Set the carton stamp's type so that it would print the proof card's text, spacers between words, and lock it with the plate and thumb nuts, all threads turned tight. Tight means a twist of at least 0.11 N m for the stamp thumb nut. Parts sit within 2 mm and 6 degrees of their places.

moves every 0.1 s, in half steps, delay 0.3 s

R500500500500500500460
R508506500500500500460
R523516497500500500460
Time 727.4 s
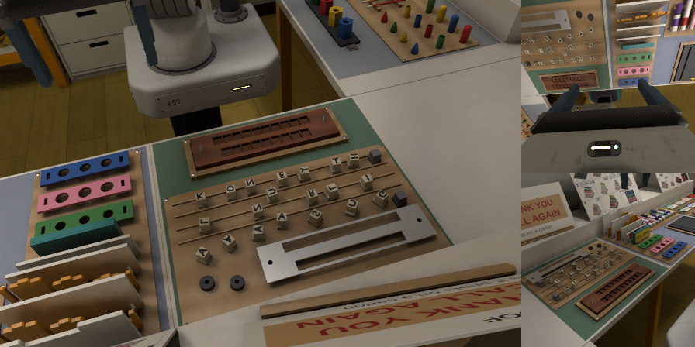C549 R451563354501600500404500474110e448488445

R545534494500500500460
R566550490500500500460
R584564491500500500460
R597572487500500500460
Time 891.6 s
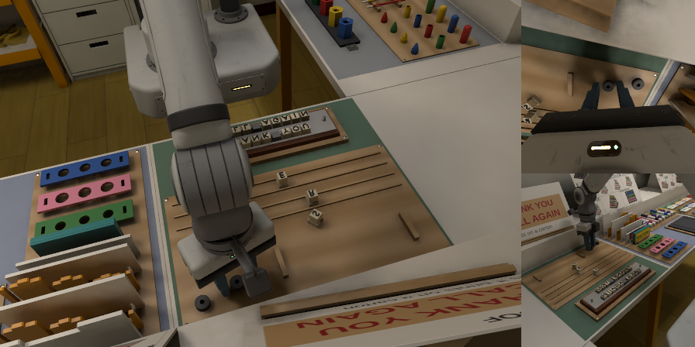C549 R484630320501600500415501447032e466518392

hold
hold
R500486500
R500464500
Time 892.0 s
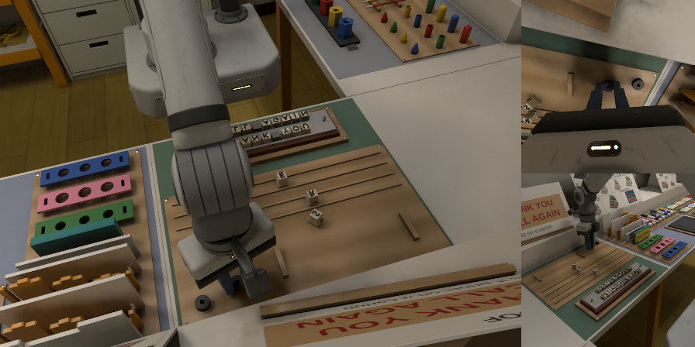C549 R484630320501600500415501447020e466518392

R498450508500492500500
R496454518500480500500
R490466533500464500500
R484476550500444500500
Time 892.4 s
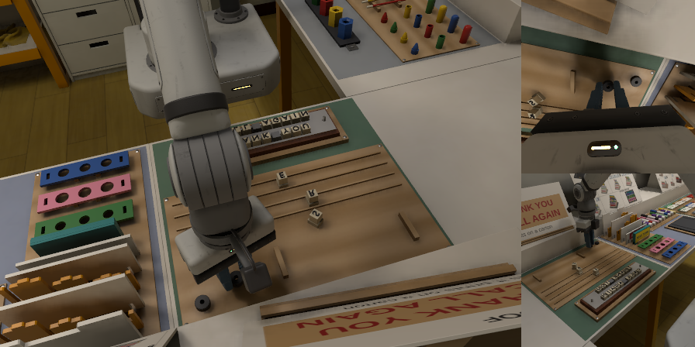C549 R484624320501600500417500445020e465515395

R478486567500426500500
R476492579502414500500
R475496582502408500500
R474498584500406500500
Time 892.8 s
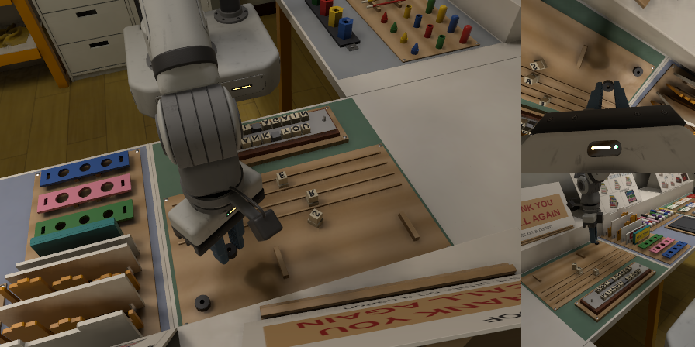C549 R482619328501600500438500422020e464509401

R474498584500404500500
R474498584500404500500
R474500584502406500500
R474500584502406500500
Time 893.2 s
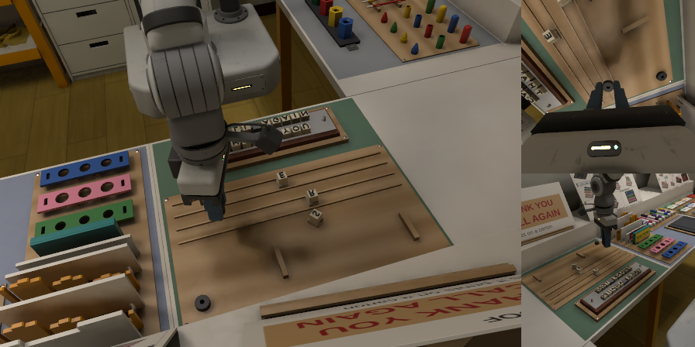C549 R477618346501600500501500400020e460501413

R475498582500404500500
R473498584500404500500
R476500579500410500500
R480504569500422500500
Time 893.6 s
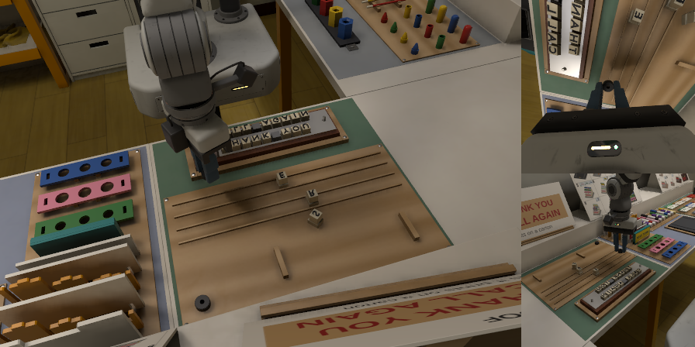C549 R472619364501600500565500424020e457494425

R483506556502438500500
R487508538502456500500
R493508521500474500500
R498508510
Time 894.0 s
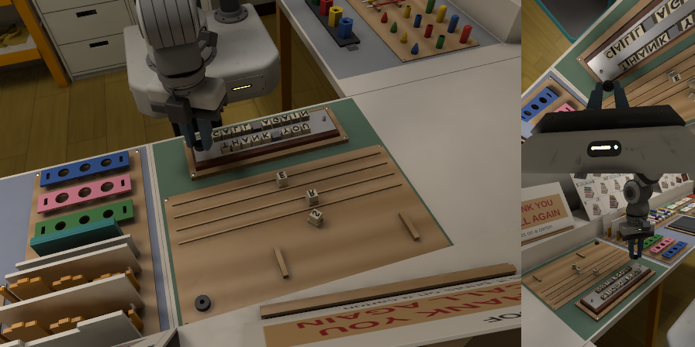C549 R466619381500600500598499481020e453490439

R500506502500498500500
R500504500
R500504500
R500502500
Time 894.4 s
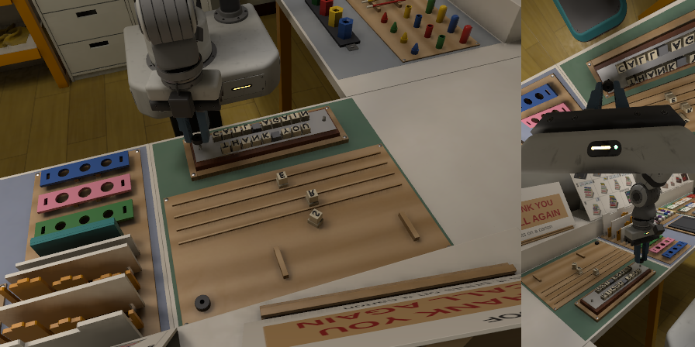C549 R465621384500600500600500493020e453489440

hold
hold
hold
R500504500
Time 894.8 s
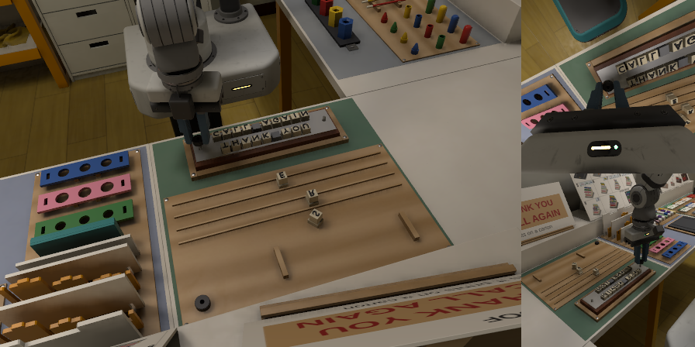C549 R466621384500600500600500493020e453490439

R502508500
R502510500
R500508500
R500506500
R500506500
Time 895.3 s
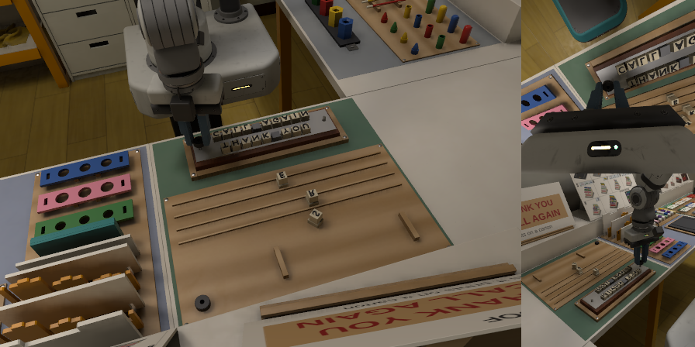C549 R466623384500600500600500493020e453490438

R500506500
R500504500
R500502500
hold
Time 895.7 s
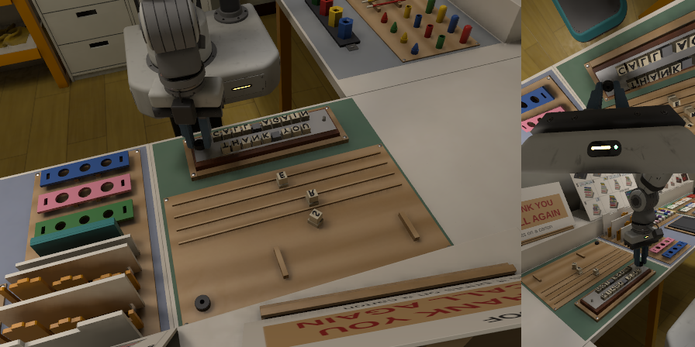C549 R466624384500600500600500493020e453490437

hold
R500500500500504500500
R500500500500514500500
R500500500500542500500
R500500500500570500500
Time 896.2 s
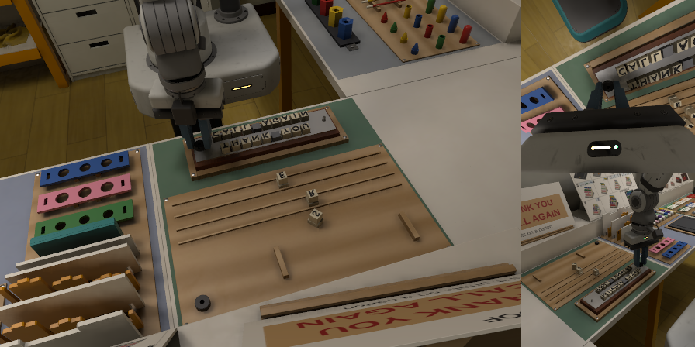C549 R466625384500600500600500493020e454490436

R500500500500592500500
R500500500500606500500
R500500500500612500500
R500500500500614500500
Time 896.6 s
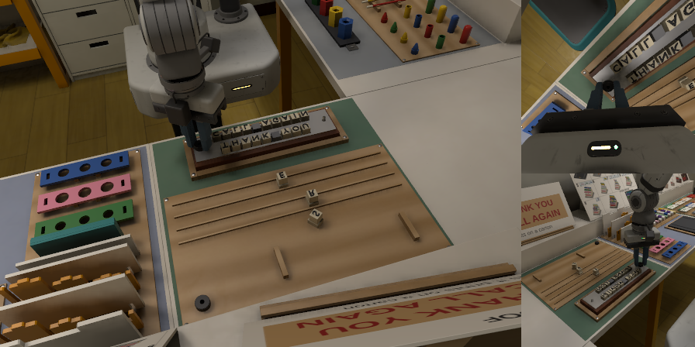C549 R466625384500600500590500456020e454490436

R500500500500616500500
R500500500500616500500
R500500500500614500500
R500500500500614500500
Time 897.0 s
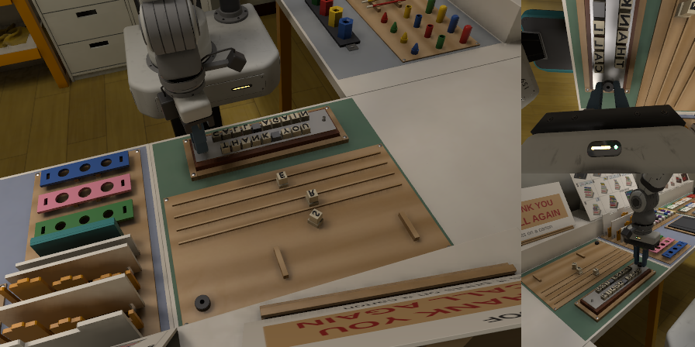C549 R466625384501600500529500404020e454490436

R500500500500614500500
R500500500500614500500
R500500500500616500500
R500500500500616500500
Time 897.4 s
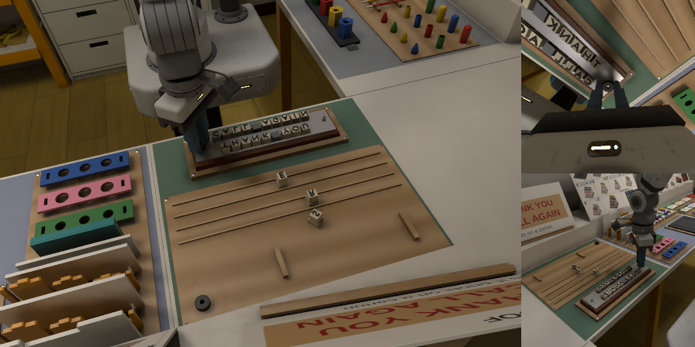C549 R466625384500600500447500415020e454490436

R500500500500614500500
R500500500500614500500
R500500500500616500500
R500500500500616500500
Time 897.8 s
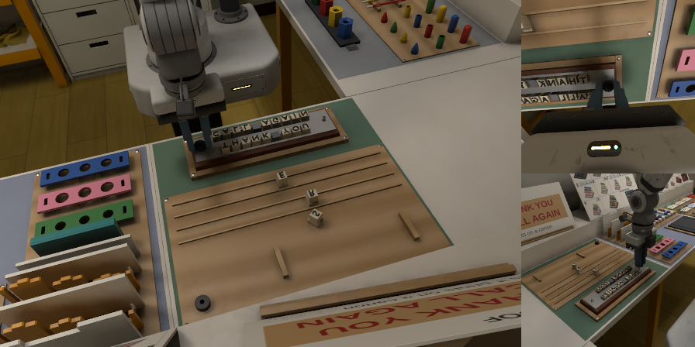C549 R466625384500600500401500484020e454490436

R500500500500614500500
R500500500500614500500
R500500500500616500500
R500500500500616500500
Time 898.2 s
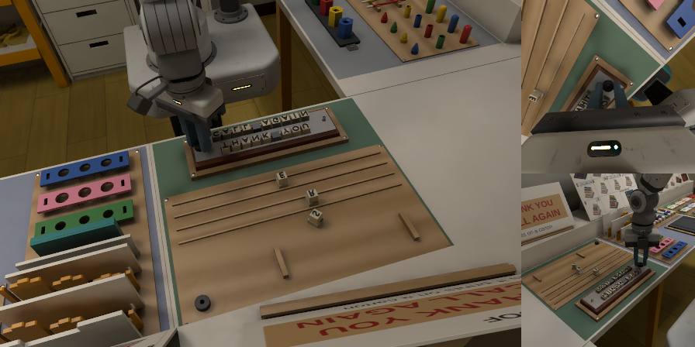C549 R466625384500600500423500564020e454490436

R500500500500614500500
R500500500500614500500
R500500500500616500500
R500500500500612500500
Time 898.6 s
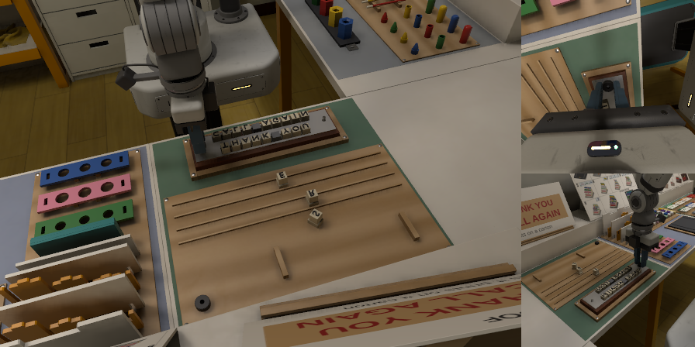C549 R466625384500600500507500600020e454490436

R500500500500596500500
R500500500500574500500
R500500500500542500500
hold
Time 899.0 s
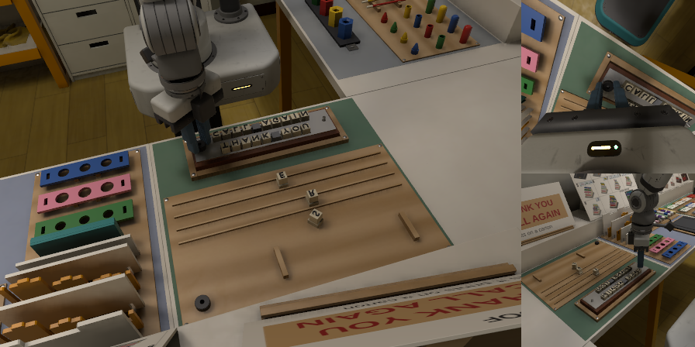C549 R466625384500600500571500570020e454490436

hold
hold
R500500500500494500510
R500500500500484500505
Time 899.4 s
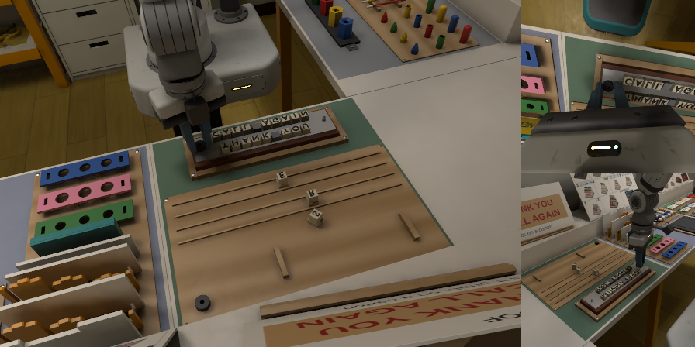C549 R466625384500600500587500549020e454490436

R500500500500460500500
R500500500500432500500
R500500500500408500500
R500500500500392500500
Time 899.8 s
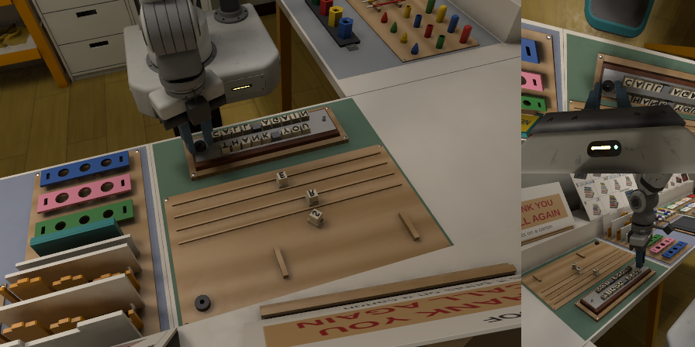C549 R466625384500600500582500557025e454490436

R500500500500386500500
R500500500500386500500
R500500500500386500500
R500500500500384500500
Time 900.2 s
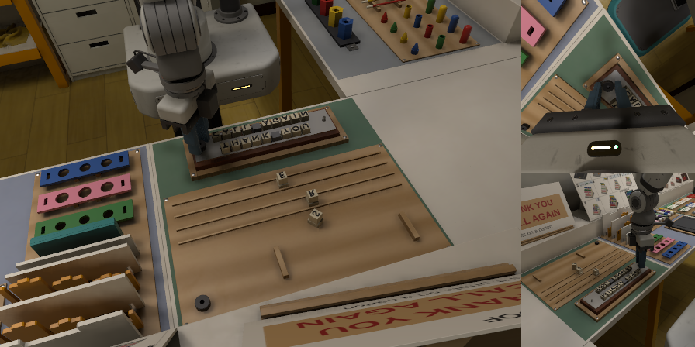C549 R466625384500600500516500599025e454490436

R500500500500384500500
R500500500500386500500
R500500500500386500500
R500498500502386500500
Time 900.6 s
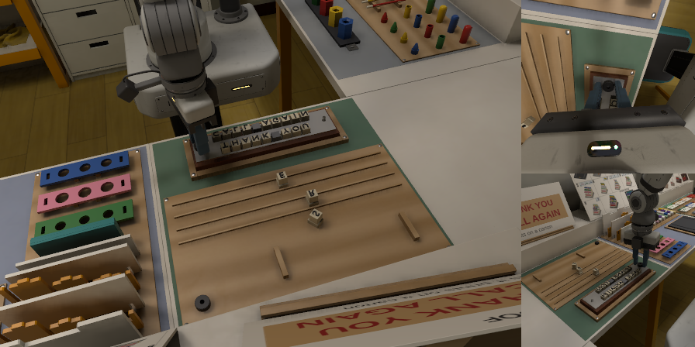C549 R466625384500600499436501577025e454490436

R500498502502384500500
R500500500500384500500
R500500500500386500500
R500500500500386500500
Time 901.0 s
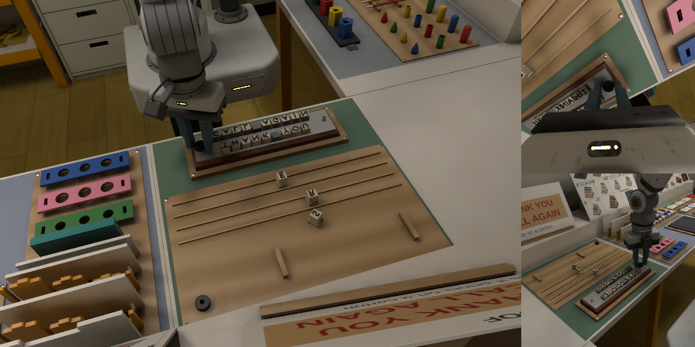C549 R466625384500600500401500514025e454490436

R500500500500384500500
R500500500500386500500
R500500500500386500500
R500500500500384500500
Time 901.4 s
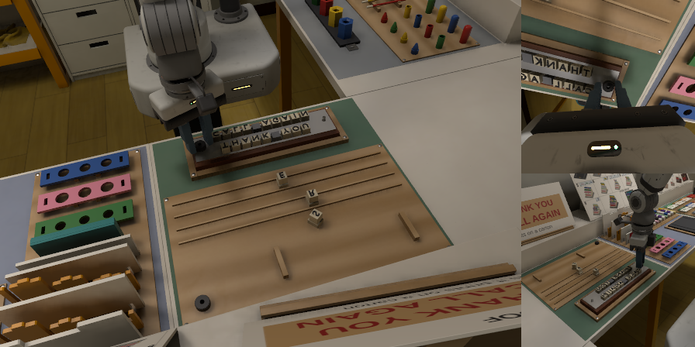C549 R466625384500600500432500427025e454490436

R500500500500384500500
R500498500500386500500
R500498500500386500500
R500500500500386500500
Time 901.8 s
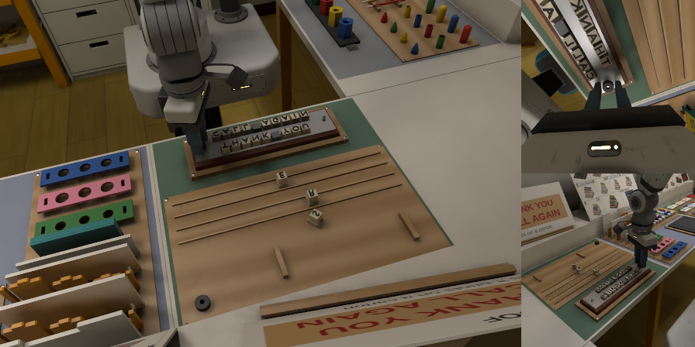C549 R466625384500600500500500400025e454490436

R500500500500384500500
R500500500500388500500
R500500500500404500500
R500500500500426498500
